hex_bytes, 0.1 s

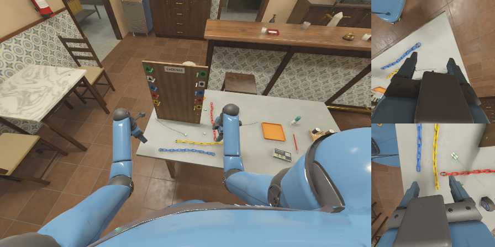R 193 739 443, -12 99 1, -14 -3 99, 77. L -274 738 425, 15 99 7, -65 4 76, 77. Base. Camera 906, 0 82 58, 100 0 0

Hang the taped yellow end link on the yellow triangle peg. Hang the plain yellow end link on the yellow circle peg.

7F9807825836850A402E58007D482A8347A58672E5800800800
